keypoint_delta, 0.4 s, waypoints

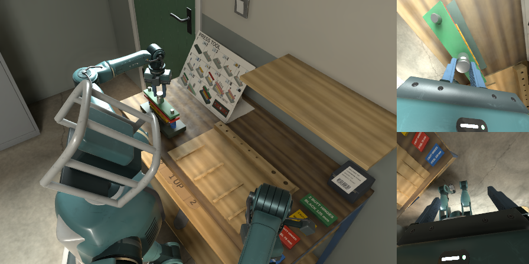R 137 718 322, 0 100 0, 14 0 -99, 110. L -172 896 1134, 0 100 0, 99 0 -14, 31. Base. Camera 1055, 0 71 70, 100 0 0

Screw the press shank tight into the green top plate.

R500500500 L500500500518500497482500503 B500500500
